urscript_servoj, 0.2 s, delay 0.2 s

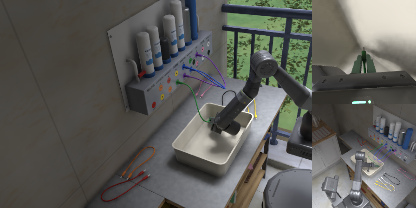R joints -36 53 87 92 -58 85, 597 165 836, 76 -49 -43, 7 72 -69, 12. Torso joints 403. Base. Camera -15 1428 1992, 51 -64 -58, -83 -54 -13
servoj([-0.6346, 0.9259, 1.5172, 1.6023, -1.0071, 1.4791])
rq_move(226)
set_torso([0.403])
set_base([0.000, 0.000, 0.0000])

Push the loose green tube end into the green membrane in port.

servoj([-0.6383, 0.8765, 1.5305, 1.6075, -1.0042, 1.4421])
rq_move(255)
set_base([0.000, 0.000, -0.0002])
